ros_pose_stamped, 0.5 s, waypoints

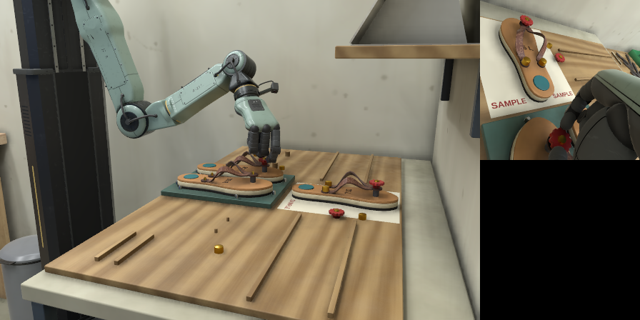R 594 135 74, 0 1 -100, 87 -50 0, 14, tips 21 33 128, 23 79 130, 8 54 76, -13 52 68. Base. Camera 1212 -689 343, -63 74 -25, 76 65 0
pose: {position: {x: 0.5938, y: 0.1347, z: 0.0741}, orientation: {x: -0.866, y: -0.501, z: -0.002, w: 0.002}}
gripper: {position: 0.0137}
thumb: {thumb_x: 0.0215, thumb_y: 0.0333, thumb_z: 0.1280}
index: {index_x: 0.0233, index_y: 0.0786, index_z: 0.1298}
middle: {middle_x: 0.0080, middle_y: 0.0536, middle_z: 0.0764}
ring: {ring_x: -0.0133, ring_y: 0.0517, ring_z: 0.0680}
base: {forward: 0.0000, left: 0.0000, turn_left: 0.000}

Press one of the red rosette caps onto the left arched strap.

pose: {position: {x: 0.5946, y: 0.1345, z: 0.0841}, orientation: {x: -0.865, y: -0.501, z: -0.001, w: 0.002}}
gripper: {position: 0.0173}
thumb: {thumb_x: 0.0217, thumb_y: 0.0308, thumb_z: 0.1281}
index: {index_x: 0.0233, index_y: 0.0815, index_z: 0.1307}
middle: {middle_x: 0.0080, middle_y: 0.0531, middle_z: 0.0793}
ring: {ring_x: -0.0133, ring_y: 0.0508, ring_z: 0.0706}
base: {forward: -0.0001, left: 0.0000, turn_left: -0.001}
